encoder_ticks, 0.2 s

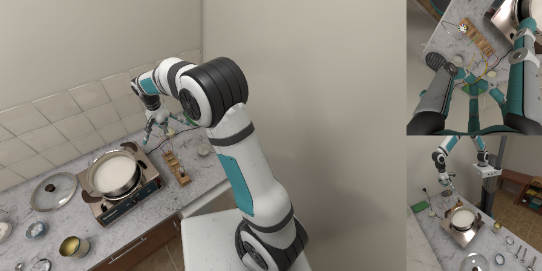R joints -28 34 89 -8 60 18, 585 251 359, 1 -13 -99, 97 25 -2, 3, tips 0 -9 133, 105 -34 136, 7 7 133, -7 7 133, -105 -34 136. Torso joints 972. Base. Camera 18 176 1001, 61 -11 -79, -18 -98 0
1725,2437,3059,1957,2731,2250,3,0,-9,133,105,-34,136,7,7,133,-7,7,133,-105,-34,136,972,0,0,2048

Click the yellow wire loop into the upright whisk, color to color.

1723,2363,3113,1958,2759,2288,0,0,-8,132,109,-35,131,4,6,132,-5,7,132,-109,-35,131,972,0,0,2048
